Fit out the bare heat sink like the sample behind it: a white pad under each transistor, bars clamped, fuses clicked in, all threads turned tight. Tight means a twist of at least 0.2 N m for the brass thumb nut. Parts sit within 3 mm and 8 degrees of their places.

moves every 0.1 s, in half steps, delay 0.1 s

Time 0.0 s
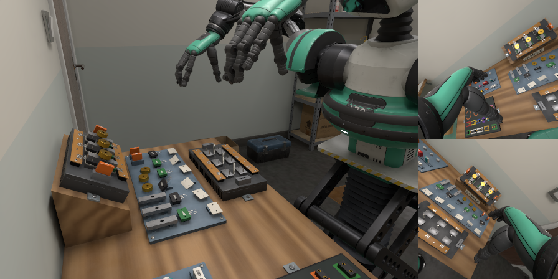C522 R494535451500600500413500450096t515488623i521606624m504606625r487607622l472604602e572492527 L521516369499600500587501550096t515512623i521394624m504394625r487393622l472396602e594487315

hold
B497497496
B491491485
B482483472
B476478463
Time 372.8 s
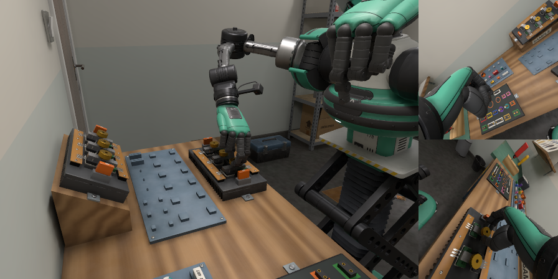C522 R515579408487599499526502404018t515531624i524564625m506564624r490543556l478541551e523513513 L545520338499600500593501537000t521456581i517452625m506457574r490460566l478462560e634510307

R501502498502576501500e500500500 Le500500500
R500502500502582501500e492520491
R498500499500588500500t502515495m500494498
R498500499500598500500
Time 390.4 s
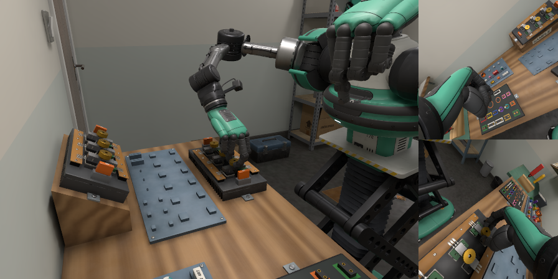C522 R515580408499600501553502415018t515531624i523565625m506564624r490542556l478542551e519514504 L545520338499600500593501537000t521456581i517452625m506457574r490460566l478462560e634511307

R502496501497578500500e525450529
R503498500499566502500e522436508
R502498501499562502500e517450501
R502498501500564500500e509482505
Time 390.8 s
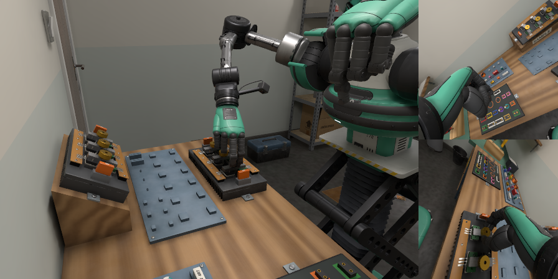C522 R515579408497600501500501400018t515531624i523565625m506563624r490542556l478542551e525504511 L545520337499600500593501537000t521456581i517452625m506457574r490460566l478462560e634511307

R502498501500568500500e498516506
R502498501502570501500e488540505
R500498500500576503500e478552492
R500498500500596503500e473546461
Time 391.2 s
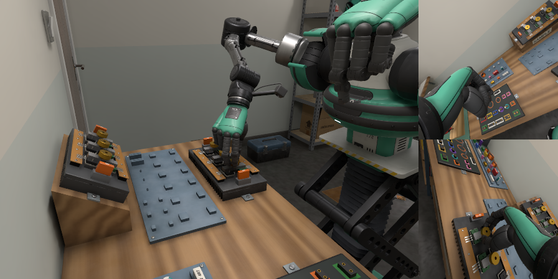C522 R515579408497600501453500412018t515531624i523565625m506564624r490542556l478542551e525505512 L545520337499600500593501537000t521456581i517452625m506457574r490460566l478462560e634511307

R500496500499614502500
R500498497499624502500e465498387
R500498497499624502500e475482369
R498496499500624500500e486486371
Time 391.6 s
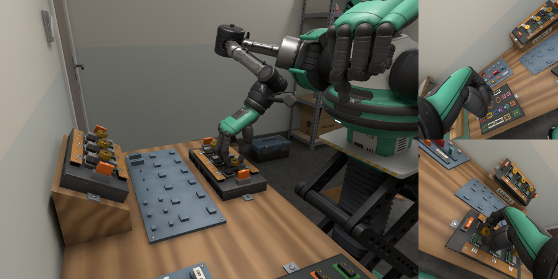C522 R516579408497600501404497473018t516531624i524565625m506563624r490542556l478542551e518511498 L545520337499600500593501537000t521456581i517452625m506457574r490460566l478462560e633511307

R498496499500624500500e497490380
R501498498502624501500e514464381
R501498498503618500500t501510497i499496499m500496498e529438394 Le500502500
R500496500501596498500t501502500i500499500m500499500e533440423
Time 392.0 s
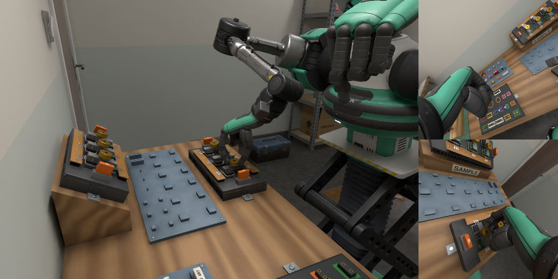C522 R516579408497600502417496556018t515530624i523564625m506563624r490542556l478542551e518506473 L545520337499600500593501537000t521456581i517452625m506457574r490460566l478462560e633511307

R500496500500560500500t500499500i500501500m500501500
R499496502500506500500t501499500i500502500m500501500
R500498503498454499500t501498500i500502500m500502500
R499500504498412499500t501498500i500503500m500502500e501474548
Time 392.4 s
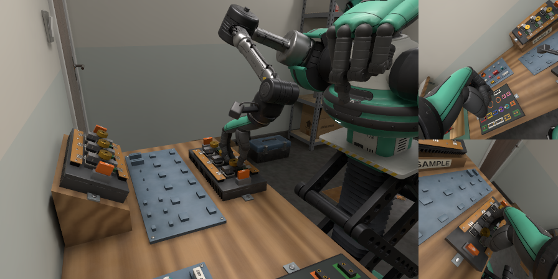C522 R516578407497600502435497576022t515528624i524566625m506564624r490542556l478542551e522499463 L545520337499600500593501537000t521456581i517452625m506457574r490460566l478462560e633511307

R500500503501388498500t500497500m500503500
R502498501501378498500i500501500
R499498502500378500500m500502500r500499501l500499501
R500500503500378500500t499499500i500501500m500502500r500497503l500498504e505506622
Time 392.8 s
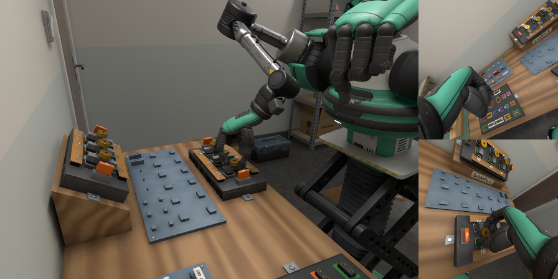C522 R516578408497600502400497507028t516525624i524568625m506567625r490542556l478542551e521495477 L545520337499600500593501537000t521456581i517452625m506457574r490460566l478462560e633511307

R502500501500378500500r500499506l500499503e513512624
R502498501498384499500m500501501r500499505l501499505
R502500501500392497500m500501501l501499504e522516592
R499500502498408499500t500499500r500500502l501499504
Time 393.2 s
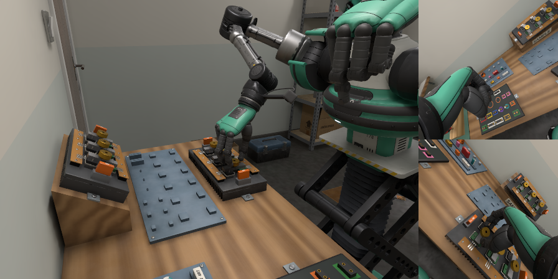C522 R515579408497600502428499430030t515524624i524569625m506569625r490540562l478540556e523497502 L545520338499600500593501537000t521456581i517452625m506457574r490460566l478462560e634511307

R498498499498424499500r500500502l500500502e515496531
R498498499498432499500r500500502l500500502
R497498497498436499500r500500502e496532520
R496498499498434499500r500500502e485570524
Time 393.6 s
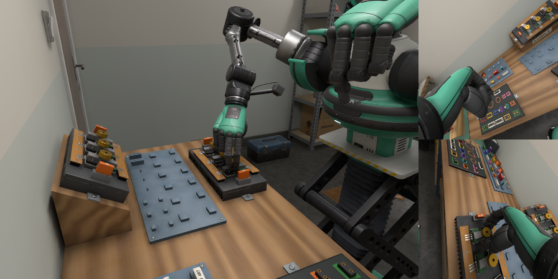C522 R515579408497600501476501403031t515524624i524569625m506570625r490540564l479539559e527497510 L545520337499600500593501537000t521456581i517452625m506457574r490460566l478462560e633511307

R497500500498432499500e480586517
R499500502500430500500e482584503 Le504496501
R499502502500420500500e477588483
R500498500500398500500
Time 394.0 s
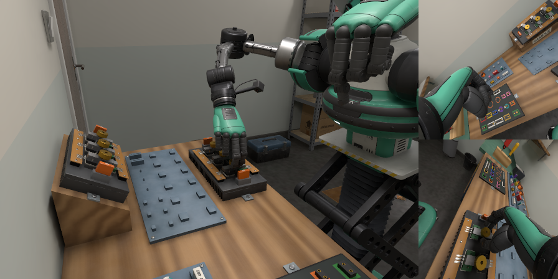C522 R515579408498600501525501403031t515524624i524569625m506570625r490540566l479539560e523513513 L545520338499600500593501537000t521456581i517452625m506457574r490460566l478462560e633511307

R501502498501382498500
R500498497500376500500
R500500497500376500500e475510390
R503500497500376500500
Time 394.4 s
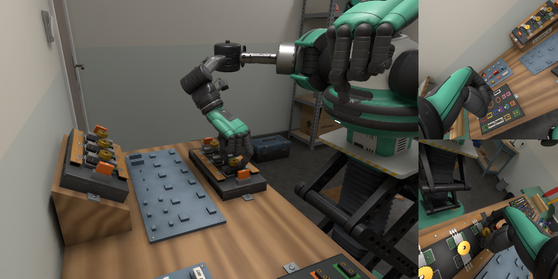C522 R516579408500600500589500454031t515524624i524569625m506570625r490540566l479539560e517524499 L545520337499600500593501537000t521456581i517452625m506457574r490460566l478462560e634511307

R503498497502376501500t500505500i500496500m500495500e493486381
R501500498503376503500
R498498499503390503500t500505500i500496500m500494500e507478411
R500500500503412503500t500501499i500501500m500499499e509476437
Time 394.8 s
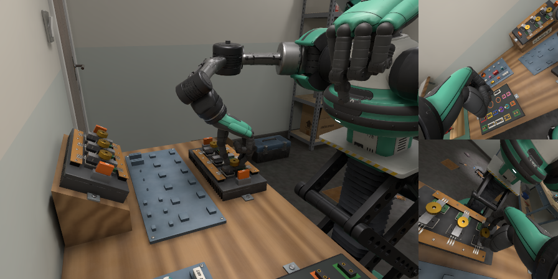C522 R516579408501600500592499539024t515527625i524566625m506565626r490540566l479539560e515523476 L545520337499600500593501537000t521456581i517452625m506457574r490460566l478462560e634510307

R499498502503456503500t500506499i500499500m500498499r500500499l500500499
R499498502502510504500t500511497i499497499m500497498r500500497l501500497
R499502502500562503500t501516495i499493498m500494497e495502537
R499500502500598503500r500500497
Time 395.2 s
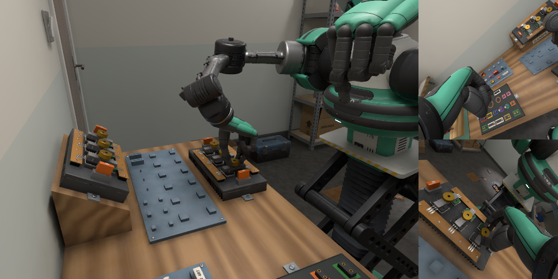C522 R516579407500600501584499554020t514529624i523565625m506563624r490540564l479539558e516520469 L545520337499600500593501537000t521456581i517452625m506457574r490460566l478462560e634510307

R499500504500618500500t503516495i499494498m500494498r500500497l501500497e494504591
R499500504500624500500t503515496i499493498
R500498503499626502500r500500497e510492613
R500498503499626502500m500493498r500500497l500500498
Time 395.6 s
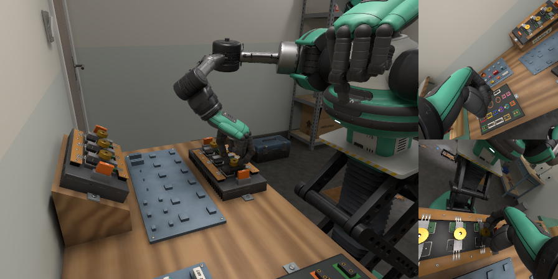C522 R516579408500600501597500475018t514530623i523564624m506563624r490540561l480539555e515521486 L545520337499600500593501537000t521456581i517452625m506457574r490460566l478462560e634511307

R502500504499622502500e529478611
R502500504499618502500
R502498501497610500500r500501498l500501498
R502498501497594500500e527462549
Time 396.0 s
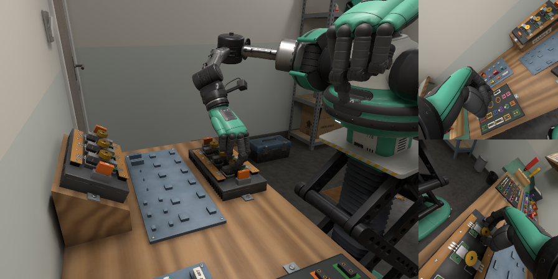C522 R515579408498600501544502410018t514531624i524565625m506563625r490539558l479539553e520517507 L545520337499600500593501537000t521456581i517452625m506457574r490460566l478462560e634511307

R502498501497582500500
R503500503499576502500t503514496r499502499l500501499
R504500501499576502500e505492510
R503500500499576502500e496518502 Le496504499
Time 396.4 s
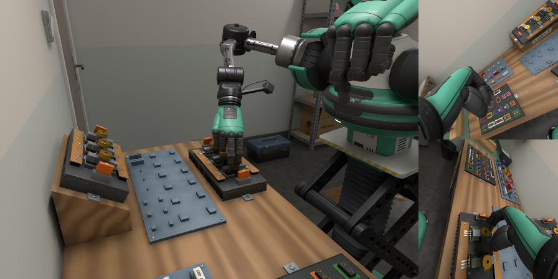C522 R515579408498600501487501401018t515531624i524565625m506563625r490541556l479541551e524510514 L545520337499600500593501537000t521456581i517452625m506457574r490460566l478462560e634510307

R500498500499578502500
R500498500499590502500
R501500498499602502500
R503498497499612502500e468492402
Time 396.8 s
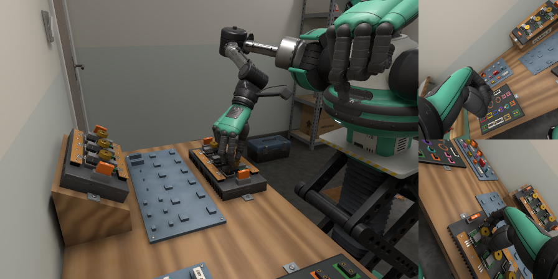C522 R515579408497600501432499427018t516531624i524565625m506562624r490542556l478541551e523512512 L545520338499600500593501537000t521456581i517452625m506457574r490460566l478462560e633511307

R500500497499620502500
R500500497500624503500e475496369
R500500497502624501500e487494369
R500500497500622500500e508460373
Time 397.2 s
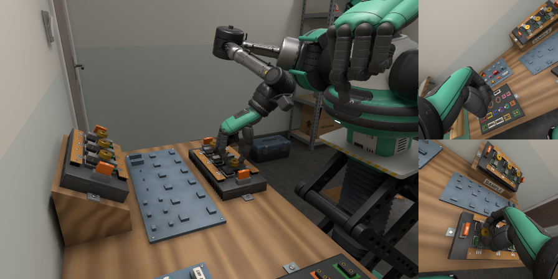C522 R516578408497600501400497504018t515530624i524564625m506562624r490542556l478541551e517512490 L545519338499600499593501537000t521456581i517452625m506457574r490460566l478462560e633511307

R501500498500622500500e527430381 Le500502500
R500498500502610501500e538422399
R498498499501586498500e529454435
R498498499500554500500
